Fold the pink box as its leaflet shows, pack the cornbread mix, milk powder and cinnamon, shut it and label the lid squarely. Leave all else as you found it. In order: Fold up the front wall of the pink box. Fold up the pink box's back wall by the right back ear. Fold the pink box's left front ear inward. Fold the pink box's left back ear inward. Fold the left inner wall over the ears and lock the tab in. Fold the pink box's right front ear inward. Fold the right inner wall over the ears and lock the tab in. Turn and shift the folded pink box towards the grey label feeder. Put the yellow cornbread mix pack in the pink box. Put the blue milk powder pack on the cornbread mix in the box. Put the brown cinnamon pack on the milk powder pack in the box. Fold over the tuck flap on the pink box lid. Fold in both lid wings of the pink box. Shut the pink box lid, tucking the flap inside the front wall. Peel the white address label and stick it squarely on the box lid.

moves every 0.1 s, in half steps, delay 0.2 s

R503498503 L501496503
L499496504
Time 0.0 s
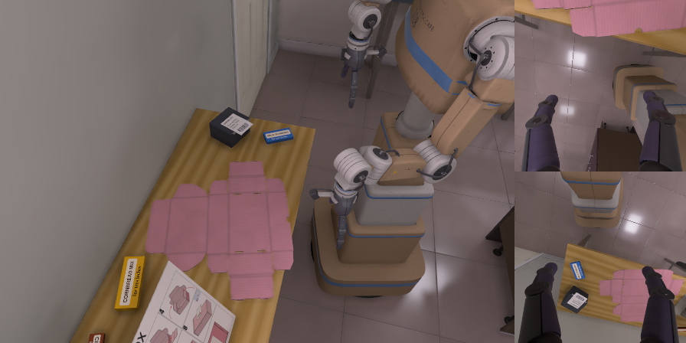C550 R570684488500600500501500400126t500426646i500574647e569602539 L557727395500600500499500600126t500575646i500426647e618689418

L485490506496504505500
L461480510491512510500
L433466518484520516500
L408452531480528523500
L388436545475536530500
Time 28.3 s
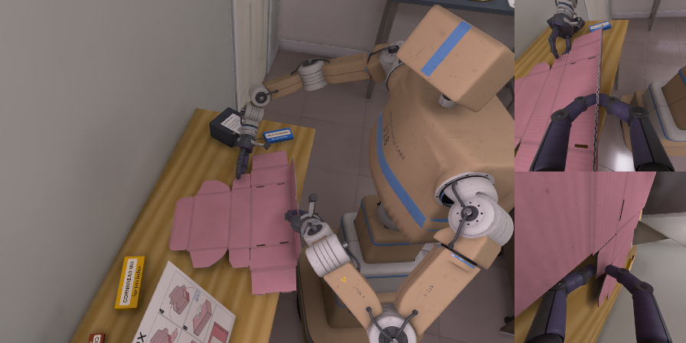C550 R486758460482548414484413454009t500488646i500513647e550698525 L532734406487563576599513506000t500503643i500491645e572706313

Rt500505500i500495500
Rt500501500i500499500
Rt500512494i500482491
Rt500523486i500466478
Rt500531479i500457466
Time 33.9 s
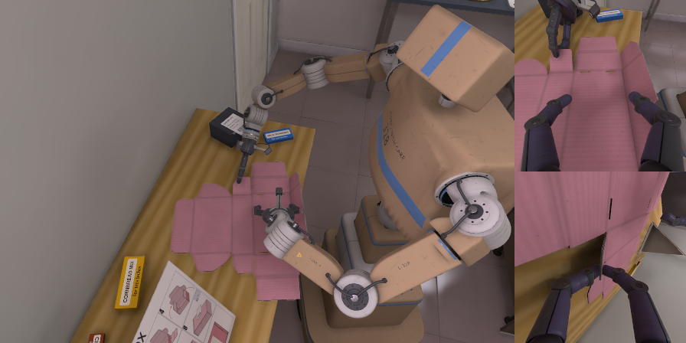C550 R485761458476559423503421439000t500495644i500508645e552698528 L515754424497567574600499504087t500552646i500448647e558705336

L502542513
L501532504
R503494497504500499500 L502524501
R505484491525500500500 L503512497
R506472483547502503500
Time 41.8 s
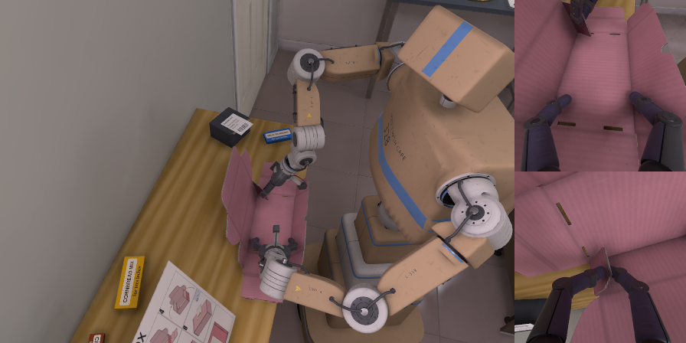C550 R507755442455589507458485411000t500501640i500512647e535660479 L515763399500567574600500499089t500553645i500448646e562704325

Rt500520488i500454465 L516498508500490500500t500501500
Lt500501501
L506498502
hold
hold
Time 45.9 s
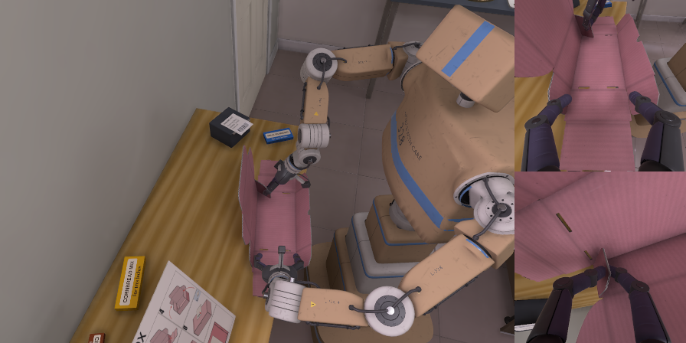C550 R510756444453588507458484410000t500501641i500512647e545662482 L517750374501563578600500498088t500553646i500448647e567687317

L501484466e494474500
L504494495e494492504
hold
hold
hold
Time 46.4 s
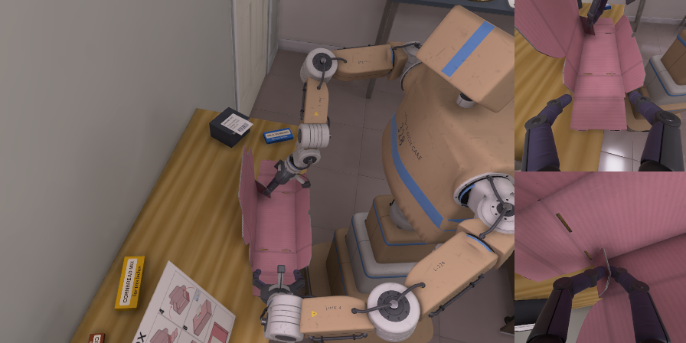C550 R510756444453588507458484410000t500502641i500512647e545662482 L516747364502562579600500498088t500553646i500448647e567681315

hold
L504496508
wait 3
Lt500502500i500499500
Lt500513499i500488499
Lt500531493i500470494
L505498504t500539485i500457485
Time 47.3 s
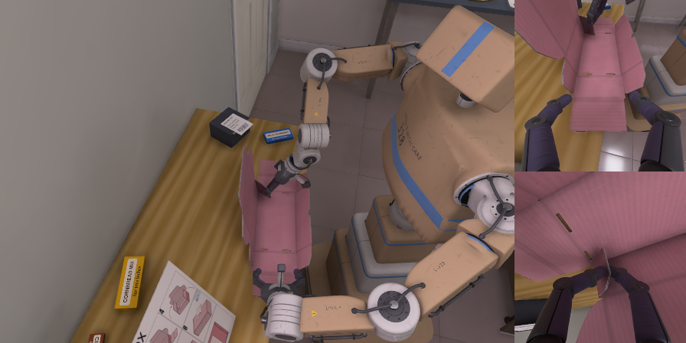C550 R510756444453588507458484410000t500502641i500512647e545662482 L516747365502562579600500498090t500554646i500447647e567681315

Lt500536481i500461482
hold
L503496503
Lt500508493i500496497
Ri500454465
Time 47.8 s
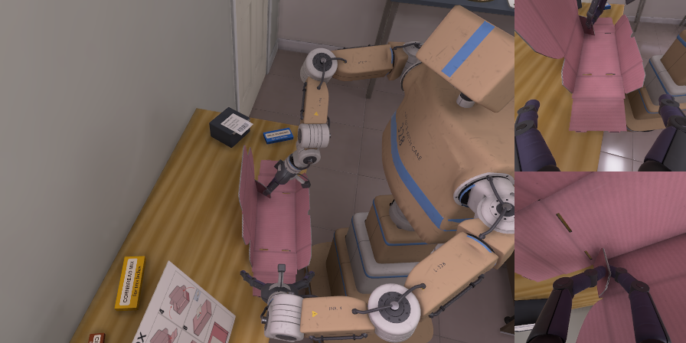C550 R510756444453588507458484410000t500502641i500512647e545662482 L516747365502562579600500498126t500598631i500400630e567681315

L504502512t500500499
L510514533
R505516504 L513526551497502501500
L513530557496502501500
R506516506 L513530557
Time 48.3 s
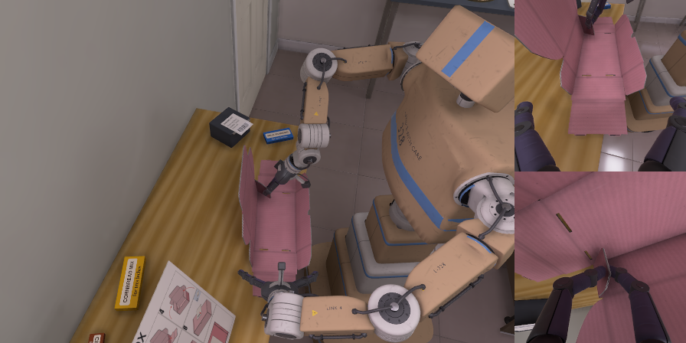C550 R510756444453588507458484410000t500502640i500512647e545662482 L517749369502562578600500498126t500601627i500398629e568685315

L515530558497502501500
L511524548497502501500
R504516506 L506510527
hold
hold
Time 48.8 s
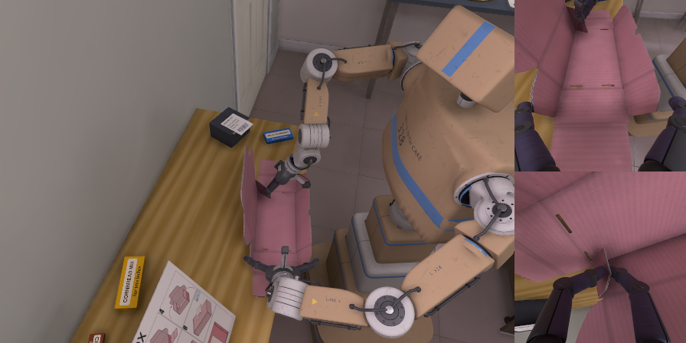C550 R510756444453588507458484410000t500502640i500512647e545662482 L520757383503564577600500496126t500600627i500398628e568691319

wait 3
L502498501
hold
L502498501
hold
hold
L501496503t500496504i500504503
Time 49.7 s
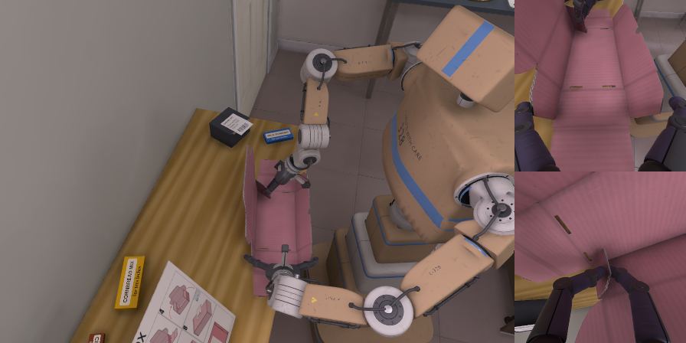C550 R510756444453588507458484410000t500502640i500512647e545662482 L520758382503564577600500496126t500600627i500398628e568691319

R505516504 Lt500488511i500513509
L501496503i500513509
R504516506 L501494503t500487510i500498499
Lt500495502i500503502
L501496504t500485506i500522511
L499496504t500472509i500545517
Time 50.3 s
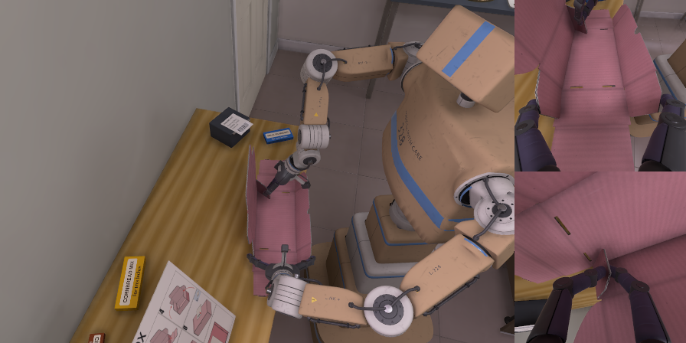C550 R510757444453588507458484410000t500501640i500512647e545663482 L520757382503564577600500496126t500590636i500404633e568690319

L499496504t500469510i500547514
L499496504t500469509i500545507
R505514504 L499498504t500464507i500545502
L497498503t500466503i500540499
L494496504t500469496i500535494
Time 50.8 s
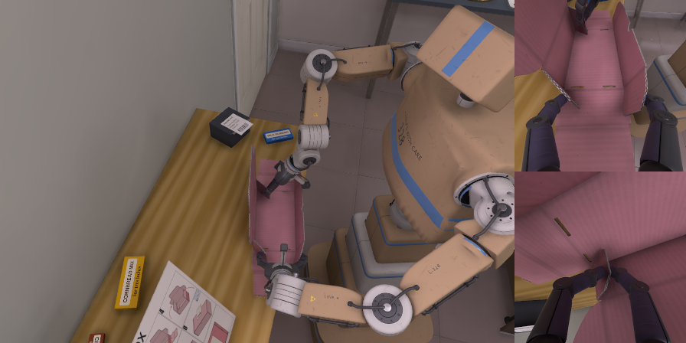C550 R510757444453588507458484410000t500501640i500512647e545663482 L519757382503564577600500496089t500557647i500452649e567690320

L494496504t500464484i500538478
L496496505t500470484i500528479
L497496503t500517500i500472503
Lt500525504i500462508
Lt500530505i500457508
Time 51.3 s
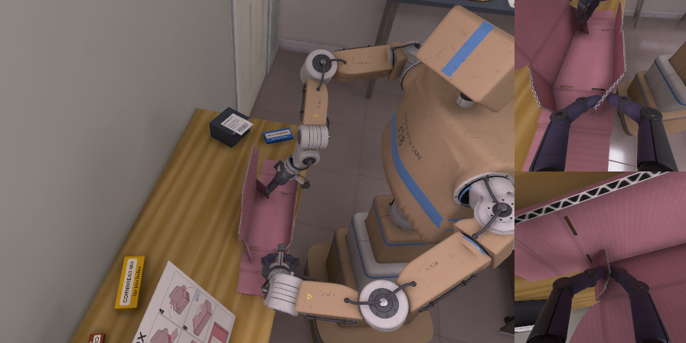C550 R510757445453588507458485411000t500501641i500512647e545663482 L517757382503564577600500496003t500515641i500495638e566689322

Lt500519501i500483502
Lt500505500i500499500
R502498501500500500500 Lt500494500i500507500
Lt500491500
Lt500492500
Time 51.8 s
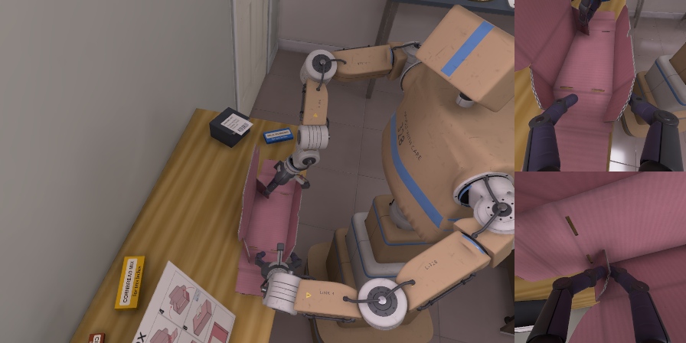C550 R510757445452587508458485411000t500501641i500512647e545663482 L517757383503564577600500496069t500545646i500460647e566689322

L503496503t500495500
Lt500496500
R508508501
R513518500497500491500 Lt500497500
R518524497496500486500 L499498502
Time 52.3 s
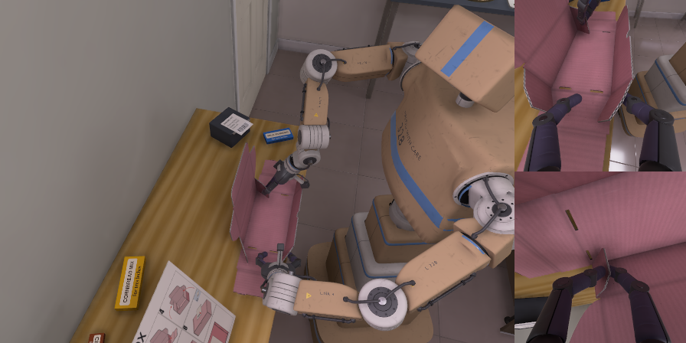C550 R509756445451587508458484410000t500501641i500512647e545662481 L517756383503564577600500496056t500537646i500464647e566689322

R515520499 L497498503
R508516501499500491500 L496496505t500499500
L496496505
L497496503
L499498504
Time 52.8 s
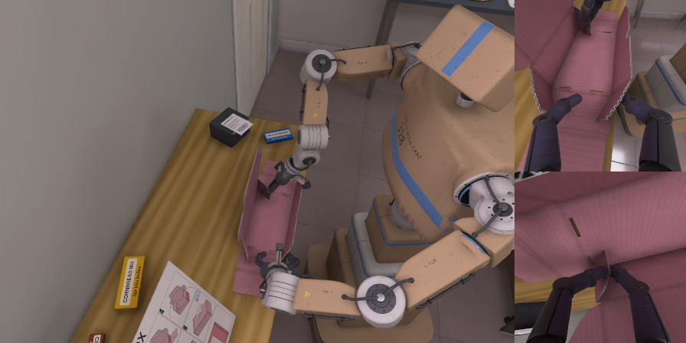C550 R511758445454589507457485411000t500501641i500512647e545663482 L516756383503564577600500496055t500535646i500464647e564688323

Lt500499500
Lt500500501
Lt500501500
L503496503497502501500t500499500i500505500
R508516501 L503494505487516506500t500499500
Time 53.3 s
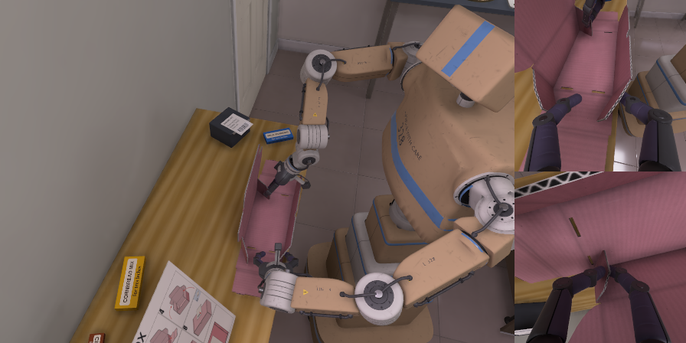C550 R511758445454589507457485411000t500501641i500512647e545663482 L515756383503564577600500496056t500536647i500464647e564688324

R508518501 L500492506479530512500t500499500i500505500
R508522501 L497490508475534513500i500506500
R508522501 L498490506474536515500i500506500
R508522501 L501490504474536515500i500506500
L501490504474534515500i500506500
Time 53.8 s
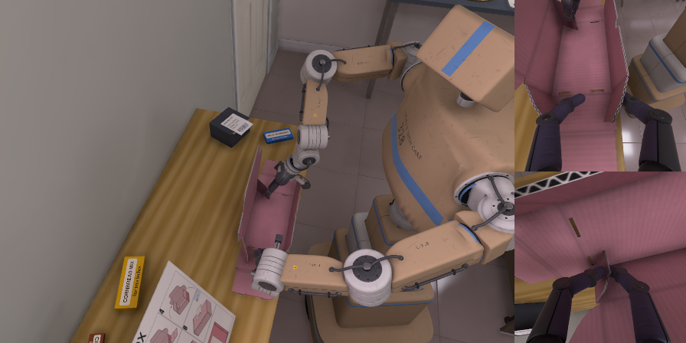C550 R511758445454588507457485411000t500501640i500512647e545664482 L515756384514577563595507471048t500536646i500471647e557679336

L501492503475534513500i500506500
L504494501475532511500i500506500
L504494501477530511500i500506500
L506496502477532511500i500506500
L506496500477532511500i500506500
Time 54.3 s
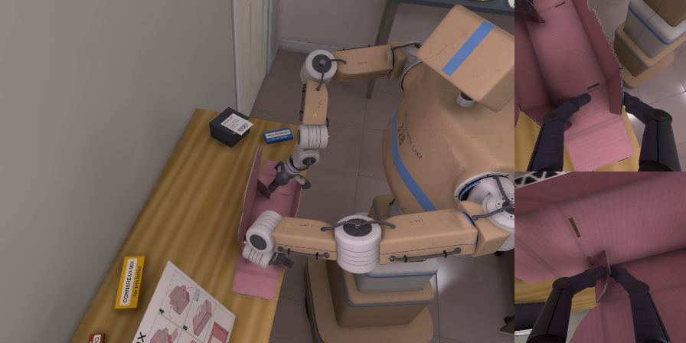C550 R511758445454588507458484411000t500501640i500512647e545664482 L515755383519590539581508441040t500536646i500479647e553671348

L506496500477530511500i500506500
L507496498482522509500i500506500
L508498496489514507500i500506500
L506498496492512506500i500506500
L506496496492512504500i500506500
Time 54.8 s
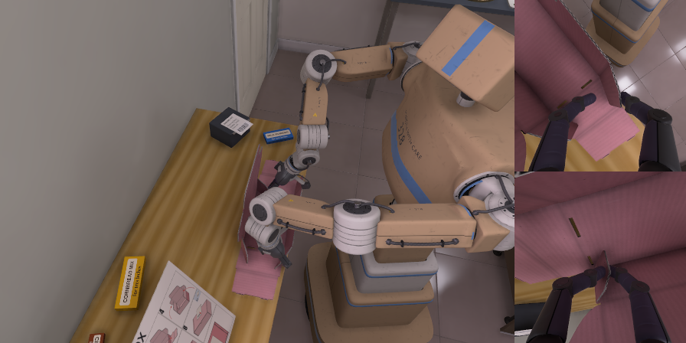C550 R511758445454588507458484411000t500501640i500512647e545664482 L516755382517597518564503423031t500536646i500488647e552667353

L507496498492512504500i500506500
L508498496492510504500t500494499i500507497
L506498496495506503500t500482496i500521488
L506498496t500495500i500502500
L506498496t500496501
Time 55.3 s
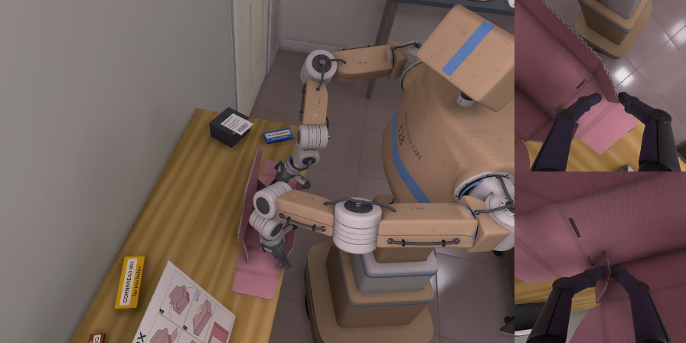C550 R511758445454588507458484411000t500501640i500512647e545664482 L517755381515598511556500417014t500530645i500499644e552665353

L506498496t500495499i500503499
Lt500478492i500525483
Lt500467484i500540466
Li500535470
Lt500472486i500536469
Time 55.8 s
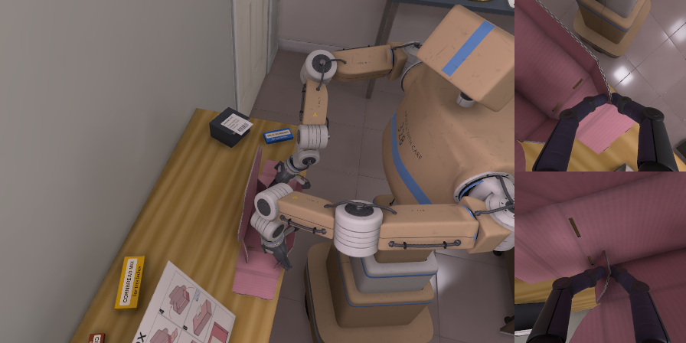C550 R511758445454588507458484411000t500501640i500512647e545664482 L517755380515598511556500417000t500520644i500504643e552665351

hold
hold
L497496509492526512500i500536468
L489494522486550525500
L492494529484556528500
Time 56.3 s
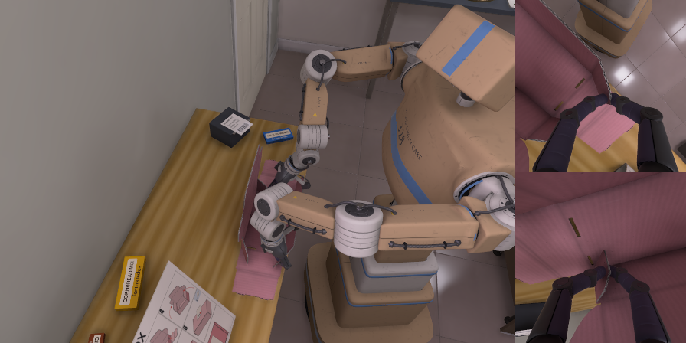C550 R511758445454589507458484411000t500501640i500512647e545664482 L516754381512599509550502414000t500519644i500504643e552664351

L500496532486556531500
L508502534492552531500e501476492
L516506535494548530500e501482490
L524508535498542525500
L526508536501538517500
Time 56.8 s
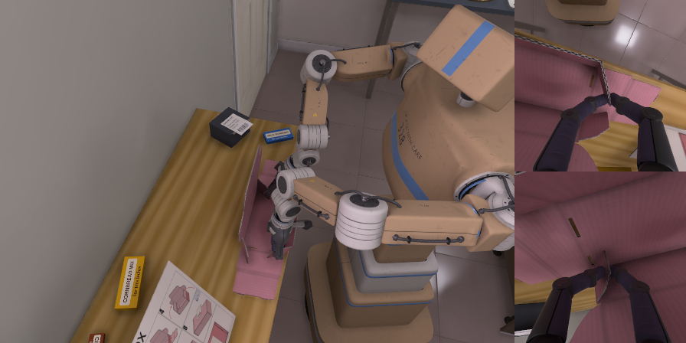C550 R511758445454589507458485411000t500501640i500512647e545664482 L515753389484599499504500400000t500519644i500506642e553657351

L527508534501532509500
L528510530501526503500
L530510531502524501500
L533510528503524499500
L533510528503528499500
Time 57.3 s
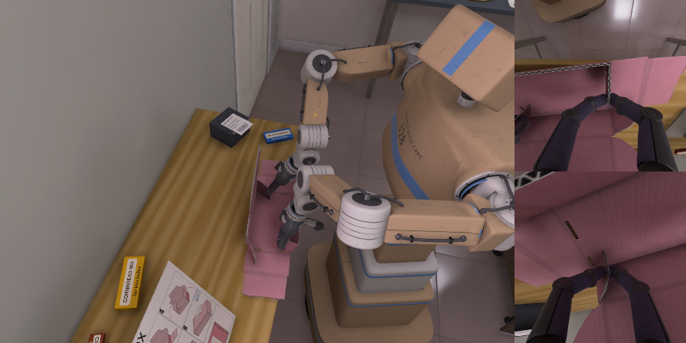C550 R511758444454589506458484411000t500501640i500512647e545664482 L521753397476597505476499403000t500518643i500505642e553656351

L532512525501532498500
L534512524501538498500
L534512520503538499500t500475488i500535469
L523510512503524499500
hold
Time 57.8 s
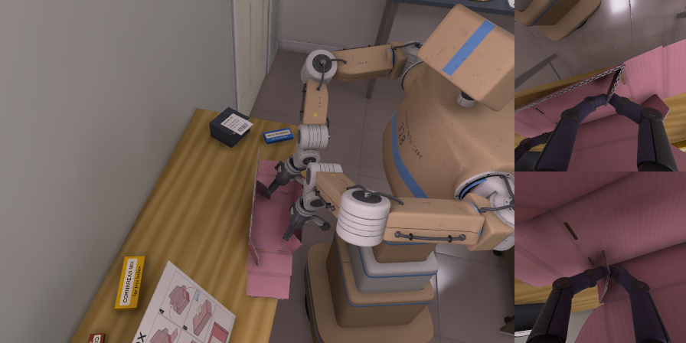C550 R511758444454589506458484411000t500501640i500512647e545664482 L528754403479597512447499415000t500518643i500505643e553656351

hold
hold
L512508508
L518510510i500536467
L521510513
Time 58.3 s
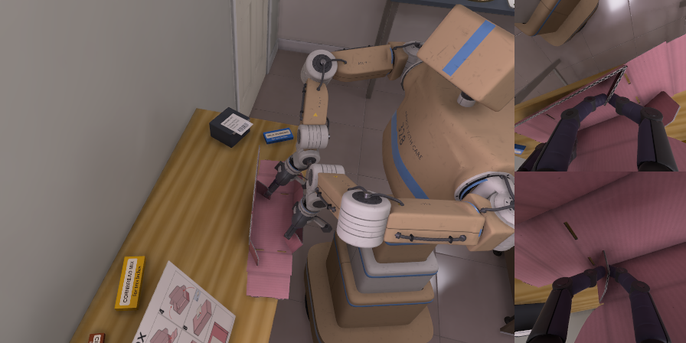C550 R511758444454589506458484411000t500501640i500512647e545664482 L530754404479597512444498417000t500518643i500504643e553656351

L521510513
L523512514e499504508
L521512513
L513510511
hold
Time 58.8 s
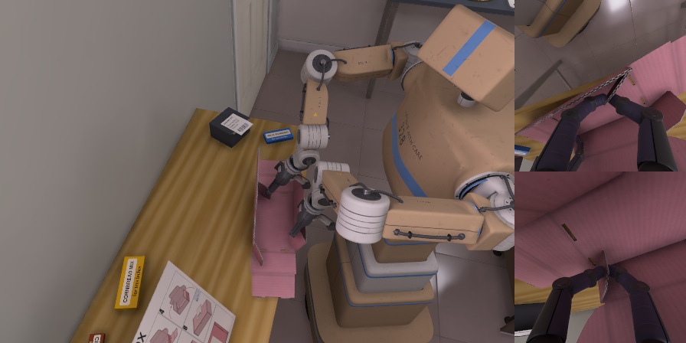C550 R511758444454589506458484411000t500501640i500512647e545664482 L534755406479597512443498418000t500518643i500504644e553655354

hold
L498504499503492497500t500481492i500530476
L490500492503486497500t500493498i500511493
L485498487503480497500t500501500i500499500
L485494482503478499500t500503500i500497500
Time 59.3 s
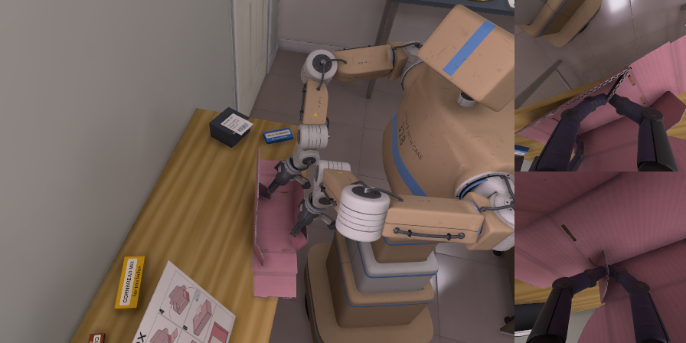C550 R511758445454589506458484411000t500501640i500512647e545664482 L533754406479597512447498415000t500519643i500504644e553655354

L490490480503474499500t500506500i500496500
L494484479503472499500t500515502i500474501
L494478479502470501500t500517503i500473502
L493474477504470501500t500512502i500479502
L485464470511468504500t500504501
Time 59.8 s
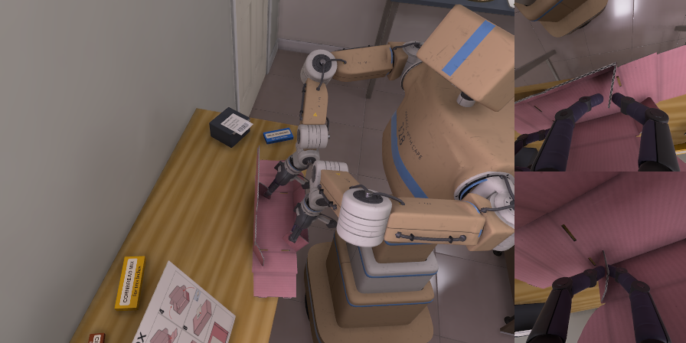C550 R511758444454589506458484411000t500501640i500512647e545664483 L530751400477597508468500405030t500532645i500486645e553654350

L475456462519468506500t500498500
L464460455525472506500t500494500
L457472452532476504500t500492500
L444496441542486501500t500491500e540532385
L432516433549496499500t500493500
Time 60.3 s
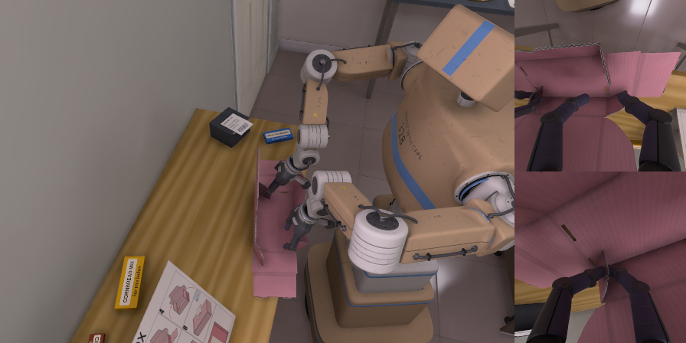C550 R511758444454589506458484411000t500501640i500512647e545664483 L522742390470593519495519402039t500532646i500477646e558652330

L423524426554498503500
L428524430551498504500t500498500
L454514453532500504500
hold
L499498502
